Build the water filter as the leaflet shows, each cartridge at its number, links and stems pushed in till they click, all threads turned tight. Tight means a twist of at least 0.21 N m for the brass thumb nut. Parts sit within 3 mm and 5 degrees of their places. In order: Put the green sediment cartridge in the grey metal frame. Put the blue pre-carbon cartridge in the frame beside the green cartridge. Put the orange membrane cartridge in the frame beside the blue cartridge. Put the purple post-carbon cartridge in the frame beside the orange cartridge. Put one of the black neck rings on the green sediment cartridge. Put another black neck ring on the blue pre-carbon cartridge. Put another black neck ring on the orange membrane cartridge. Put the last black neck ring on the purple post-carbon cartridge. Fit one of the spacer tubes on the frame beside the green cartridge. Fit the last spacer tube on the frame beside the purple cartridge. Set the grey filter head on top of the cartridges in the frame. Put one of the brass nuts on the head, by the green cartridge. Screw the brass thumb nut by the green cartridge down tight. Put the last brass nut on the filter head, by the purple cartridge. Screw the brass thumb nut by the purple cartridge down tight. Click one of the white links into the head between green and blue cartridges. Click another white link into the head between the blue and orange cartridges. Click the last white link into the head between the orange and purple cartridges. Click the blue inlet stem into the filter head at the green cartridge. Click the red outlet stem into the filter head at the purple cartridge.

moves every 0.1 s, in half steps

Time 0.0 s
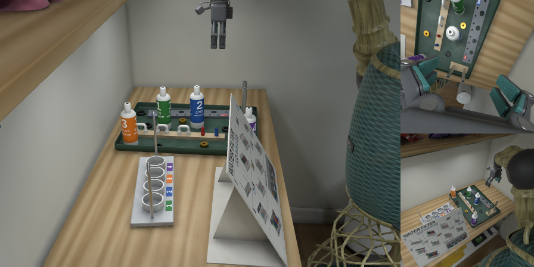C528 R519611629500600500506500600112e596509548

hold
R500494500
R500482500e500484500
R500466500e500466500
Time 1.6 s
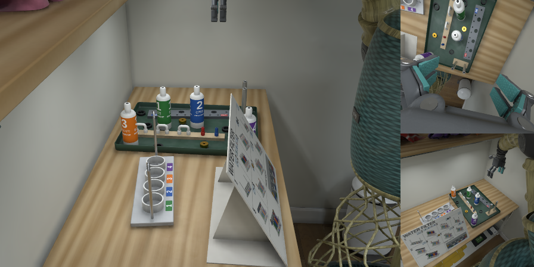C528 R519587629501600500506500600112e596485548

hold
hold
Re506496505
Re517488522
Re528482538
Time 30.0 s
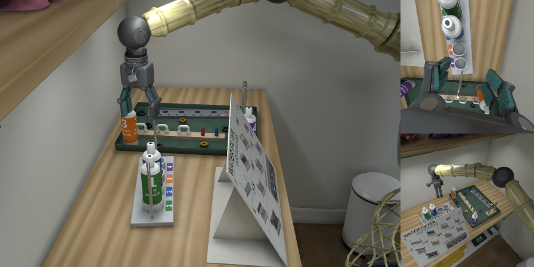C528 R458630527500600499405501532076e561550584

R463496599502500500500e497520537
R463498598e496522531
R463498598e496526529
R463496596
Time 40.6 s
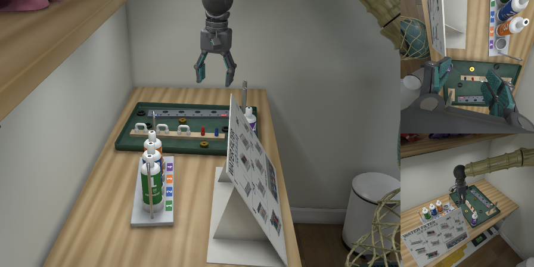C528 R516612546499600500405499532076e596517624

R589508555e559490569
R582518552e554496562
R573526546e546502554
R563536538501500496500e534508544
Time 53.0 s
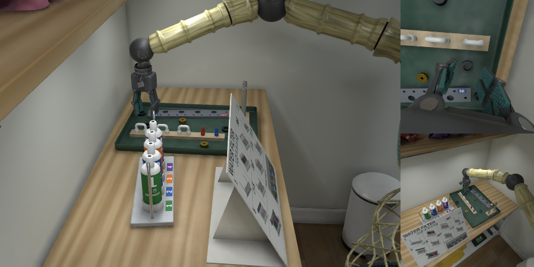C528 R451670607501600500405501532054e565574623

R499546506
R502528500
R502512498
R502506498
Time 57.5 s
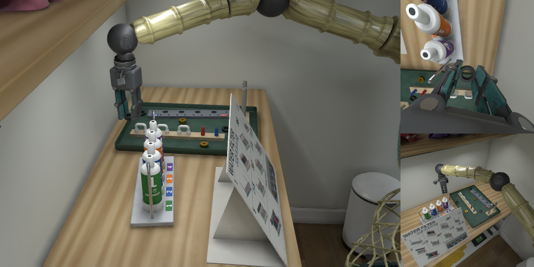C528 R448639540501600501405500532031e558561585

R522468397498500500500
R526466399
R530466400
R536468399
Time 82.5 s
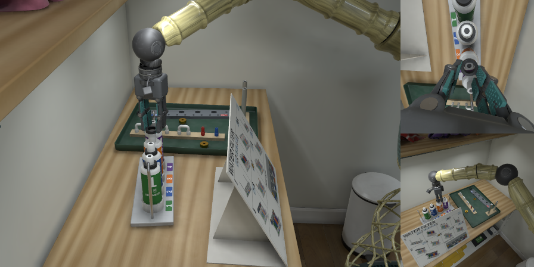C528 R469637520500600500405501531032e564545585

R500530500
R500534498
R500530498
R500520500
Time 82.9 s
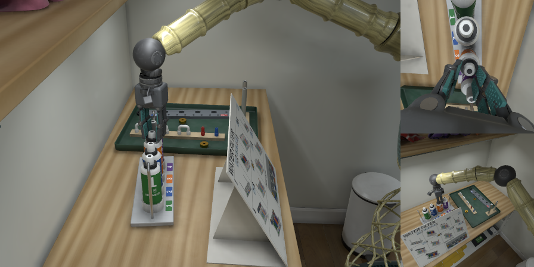C528 R468643519500600500405501531032e563548584

R502510500
hold
hold
hold
R500500500500500500513
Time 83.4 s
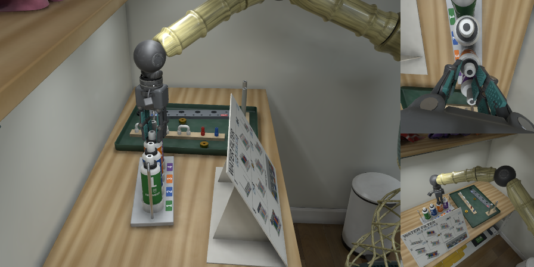C528 R469645519500600499405500531032e562548584

hold
hold
hold
R502492500
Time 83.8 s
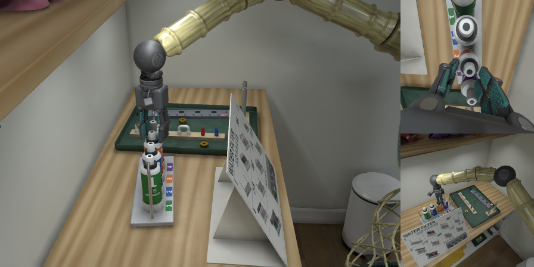C528 R469645520500600499405500531046e562548584

R500480500e503496504
R500460502e503490505
R499442504e509478504
R499432513500500500482e513472505
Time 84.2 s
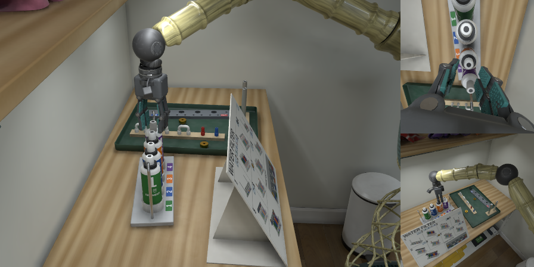C528 R468635520500600499405500531046e564545586

R496434521e513476512
R493446534e510484518
R487460546e509488523
R487474554e506496527
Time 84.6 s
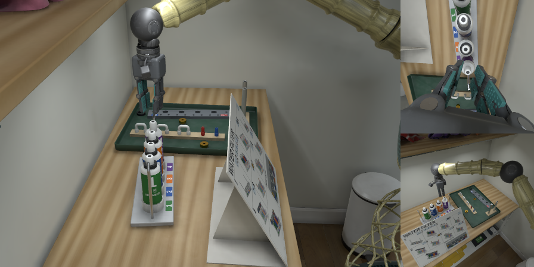C528 R467625527500600499405500531027e567541589

R484486562e505502532
R482500573502498500500e504510538
R481512584502496500500
R478522590500494500500
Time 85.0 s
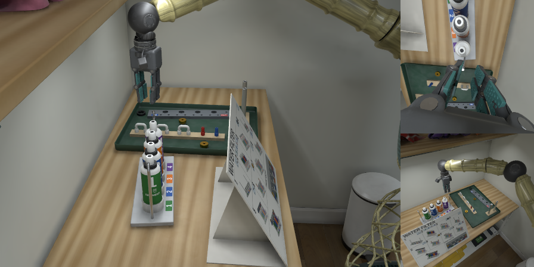C528 R462625545500600500404500529027e567543597

R477530595500494500500
R477536597500496500500
R477542595500496500500e497536546
R477544595502496500500e498538541
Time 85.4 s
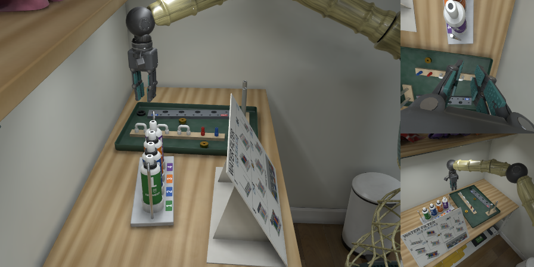C528 R457634566501600499403501525027e567549607

R477544595502494502500e498538539
R478542592500494502500
R479540594500496502500
R479542594502496500500
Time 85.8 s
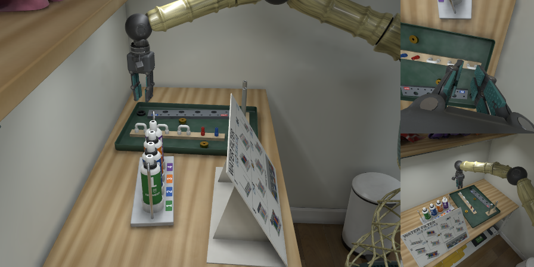C528 R452643587500600500402500522027e566558615

R476542593502494500500
R477544595
R477542595500496502500e492554522
R478542592500494502500e490558519
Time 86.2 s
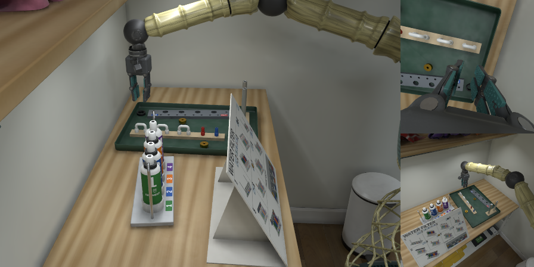C528 R447652607501600500402501518027e564568619

R477542595502494502500e490560510
R476544593502496502500
R477546588500496502500
R482548573
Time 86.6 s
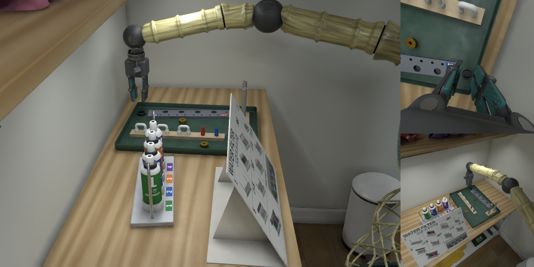C528 R442662627500600499401500515027e561583619

R486554552
R492548528
R498534509
R500516498
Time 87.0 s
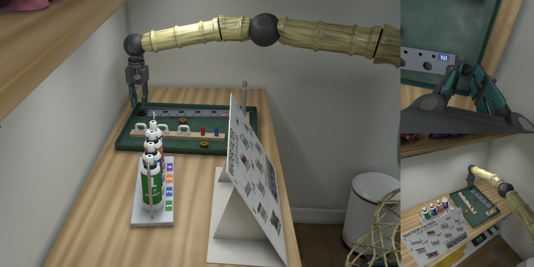C528 R441672633500600500401500515027e559594616

R500506498502500500500
R500504498
hold
hold
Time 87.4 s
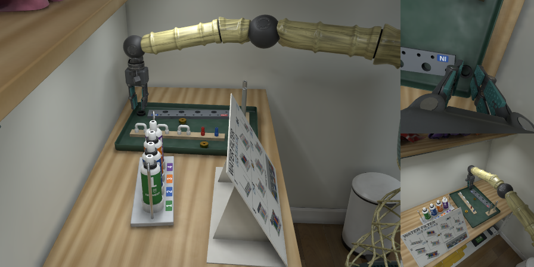C528 R441672633500600500401500515027e559595615

hold
hold
R500498498
R500498498500500500472
R502504498
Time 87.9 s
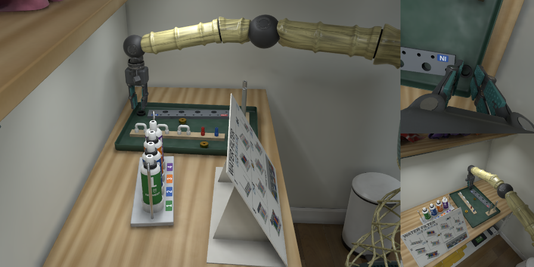C528 R441672633500600500401500515023e558595615

R502512500
R502520500
R500526498
R500524498
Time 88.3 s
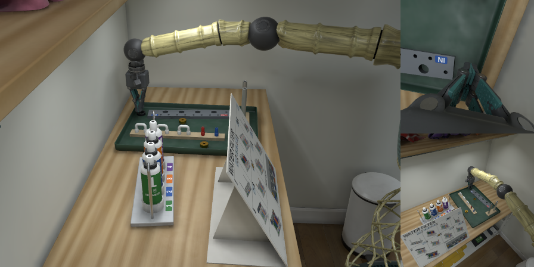C528 R441677632500600500401500515000e558598614

R500514498
R502506500
hold
hold
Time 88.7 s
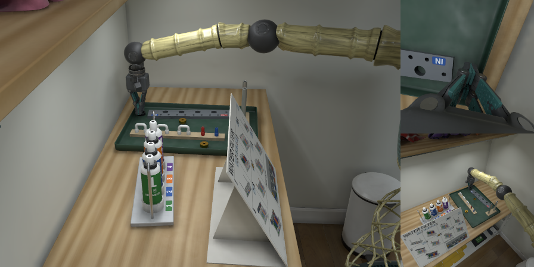C528 R441679633500600500401500515000e558599614

hold
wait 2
R502496498
hold
hold
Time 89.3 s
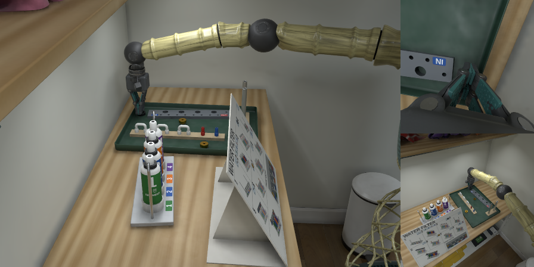C528 R441678632500600500401500515000e558599614

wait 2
R500502498
R500504498
R500506498
R502506500
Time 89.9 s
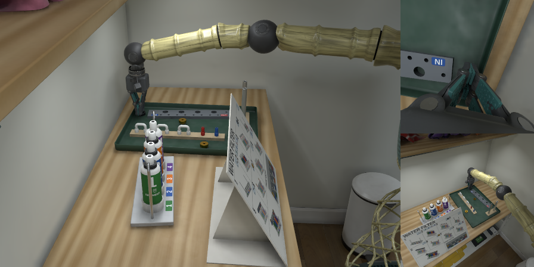C528 R441679632500600500401500515000e558600614

R502506500
R500504500
R500508498
R500510498
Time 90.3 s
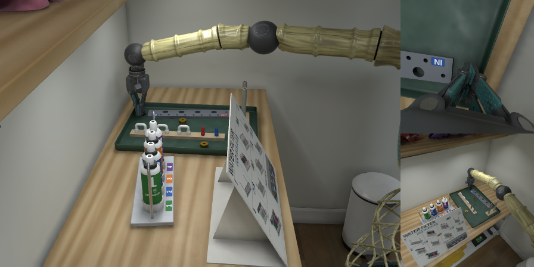C528 R441680632500600500401500515000e558600614

R500500500
R500500498
hold
hold
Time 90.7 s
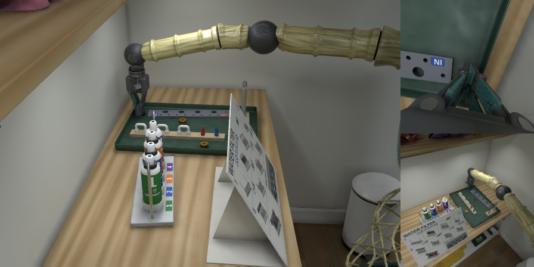C528 R441680632500600500401500515000e558600614

hold
hold
R502504498
R502506500
R505508505
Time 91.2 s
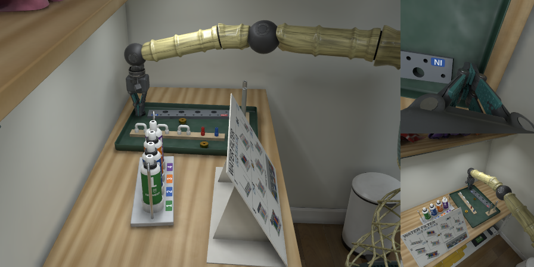C528 R441680632500600500401500515000e558600614

R508508511
R511508516500500500500
R512508518
R509508512
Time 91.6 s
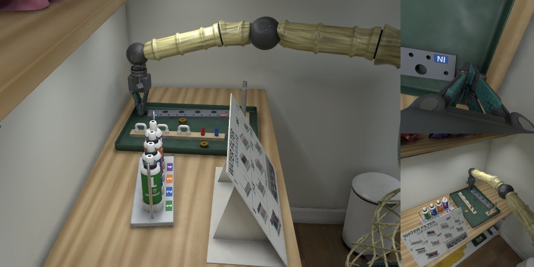C528 R443680635500600501401500515000e560597618

hold
hold
R500494502
R501480504500502500540
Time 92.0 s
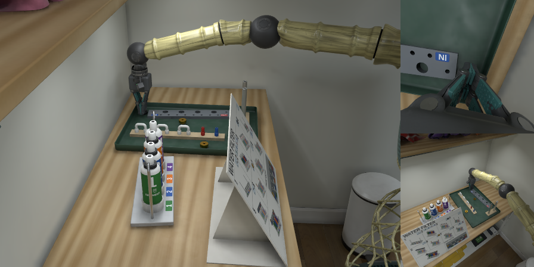C528 R443679635500600501401500515000e560597619

R500472502500514500540
R502472500500526500540
R500478498500532500540
R500482500500536500540
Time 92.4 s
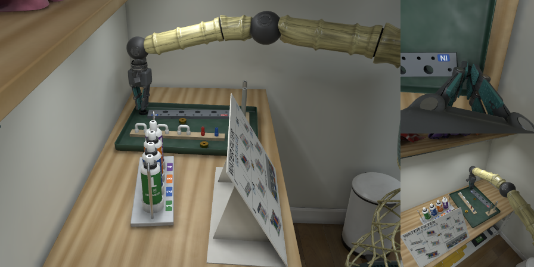C528 R443674636500600500406500534022e560593619

R500486502500538500540
R500484502500538500519
R502484500500538500500
R502484500500538500500
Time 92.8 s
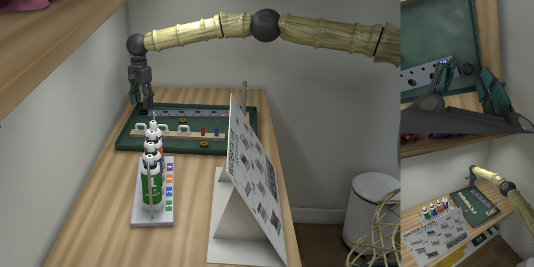C528 R443671636500600500419500559054e560591619

R500484502500538500500
R500484500500538500500
R500484500500538500500
R502484500500538500500
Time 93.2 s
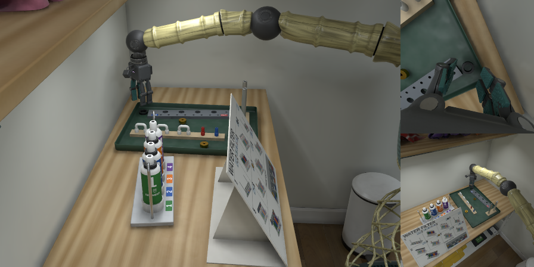C528 R443668637500600500439500580054e560589618

R502486502500536500500
R500486502500536500500
R500484500500538500500
R500484500500536500500e502496502
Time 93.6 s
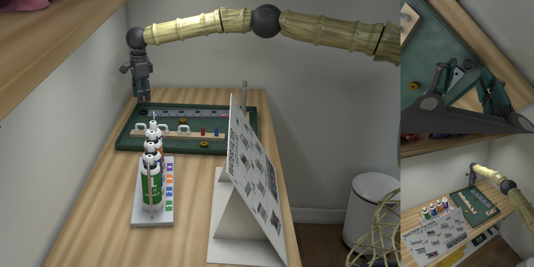C528 R443665637500600500464500593054e560587618

R500486502500530500500e505500505
R503492504500522500500e501498504
R500494502500516500500
R500494500500512500500
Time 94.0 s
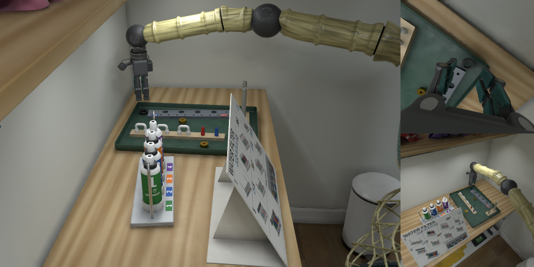C528 R443664638501600500479500598054e561587619

R500496500500510500500
R500500500500510500500
R502504500500512500500
R502506500500516500500
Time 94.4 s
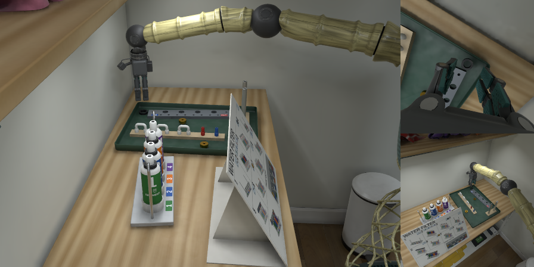C528 R444664638501600500488500599054e561587618

R500506502500522500500
R500508500500528500500
R500512498502532500500
R502512498500532500500
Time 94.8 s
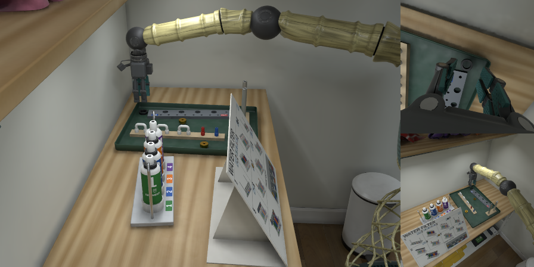C528 R443667638501600500509499600054e560588618

R502516498500528500500
R502520502500522500500
R500526500500512500500
R500524500
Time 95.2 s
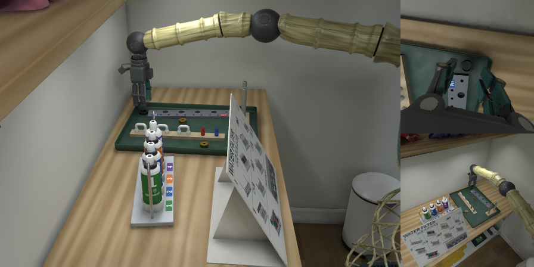C528 R444672638501600500523500597054e560591617

R500516498
R500504500
R502500498
hold
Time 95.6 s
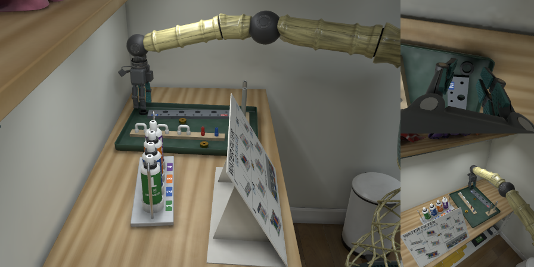C528 R444673638501600500523500597054e559592617

hold
hold
R502508500
R502516500
R502528500
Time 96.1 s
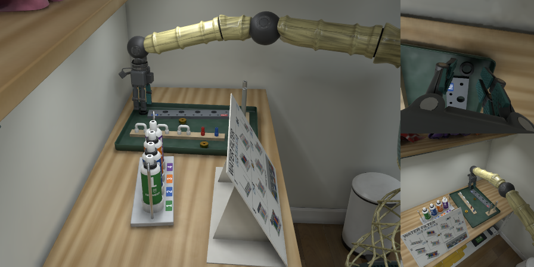C528 R444676638501600500523500597054e559593617

R502532498
R502528498
R500516500
R500508500
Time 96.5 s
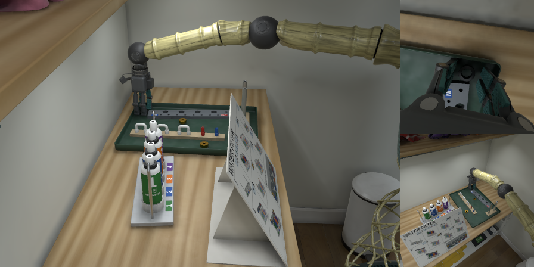C528 R444681638501600500523500597054e559597616

hold
hold
R502498500500502500460
R502498500500502500460
